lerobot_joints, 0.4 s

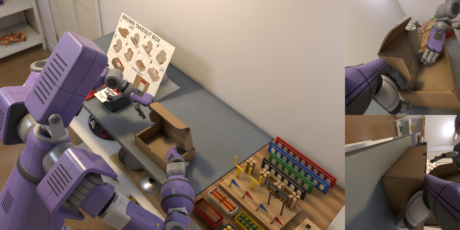R joints 59 50 -61 108 49 -27 -55, 526 -94 20, 76 4 -65, -5 100 1, 29, tips 15 25 125, 20 68 125, 4 69 125, -13 69 121. L joints 87 59 -74 106 88 -38 -14, 516 131 109, 14 -20 -97, -57 78 -25, 28, tips 15 -25 125, 21 -68 126, 4 -68 125, -12 -70 122. Torso joints 470. Base. Camera -172 -847 1272, 46 55 -69, 77 -63 1
{"right_j1.pos": 58.6, "right_j2.pos": 49.9, "right_j3.pos": -61.2, "right_j4.pos": 108.4, "right_j5.pos": 49.4, "right_j6.pos": -27.3, "right_j7.pos": -54.7, "right_grip.pos": 30, "right_thumb_x.pos": 14.8, "right_thumb_y.pos": 24.7, "right_thumb_z.pos": 124.5, "right_index_x.pos": 20.4, "right_index_y.pos": 67.5, "right_index_z.pos": 125.2, "right_middle_x.pos": 3.8, "right_middle_y.pos": 69.2, "right_middle_z.pos": 124.9, "right_ring_x.pos": -12.7, "right_ring_y.pos": 69.3, "right_ring_z.pos": 121.3, "left_j1.pos": 86.7, "left_j2.pos": 59.2, "left_j3.pos": -74.4, "left_j4.pos": 106.3, "left_j5.pos": 87.5, "left_j6.pos": -37.7, "left_j7.pos": -13.8, "left_grip.pos": 30, "left_thumb_x.pos": 14.8, "left_thumb_y.pos": -24.7, "left_thumb_z.pos": 124.5, "left_index_x.pos": 20.5, "left_index_y.pos": -68.5, "left_index_z.pos": 125.5, "left_middle_x.pos": 3.6, "left_middle_y.pos": -67.9, "left_middle_z.pos": 125.1, "left_ring_x.pos": -12.4, "left_ring_y.pos": -69.7, "left_ring_z.pos": 121.6, "t1.pos": 469.9, "forward.pos": 0.0, "left.pos": 0.0, "turn_left.pos": 0.0}

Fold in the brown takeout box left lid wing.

{"right_j1.pos": 57.5, "right_j2.pos": 49.3, "right_j3.pos": -61.0, "right_j4.pos": 107.3, "right_j5.pos": 47.3, "right_j6.pos": -26.6, "right_j7.pos": -54.6, "right_grip.pos": 33, "right_thumb_x.pos": 14.7, "right_thumb_y.pos": 24.8, "right_thumb_z.pos": 124.5, "right_index_x.pos": 22.3, "right_index_y.pos": 73.4, "right_index_z.pos": 126.2, "right_middle_x.pos": 3.8, "right_middle_y.pos": 69.3, "right_middle_z.pos": 124.9, "right_ring_x.pos": -13.1, "right_ring_y.pos": 70.1, "right_ring_z.pos": 121.7, "left_j1.pos": 84.4, "left_j2.pos": 55.6, "left_j3.pos": -73.7, "left_j4.pos": 115.6, "left_j5.pos": 50.9, "left_j6.pos": -44.5, "left_j7.pos": 30.5, "left_grip.pos": 32, "left_thumb_x.pos": 14.9, "left_thumb_y.pos": -24.6, "left_thumb_z.pos": 124.5, "left_index_x.pos": 21.0, "left_index_y.pos": -70.3, "left_index_z.pos": 125.7, "left_middle_x.pos": 4.3, "left_middle_y.pos": -69.2, "left_middle_z.pos": 125.1, "left_ring_x.pos": -12.4, "left_ring_y.pos": -69.7, "left_ring_z.pos": 121.5, "t1.pos": 469.1, "forward.pos": 0.0, "left.pos": -0.1, "turn_left.pos": 0.0}
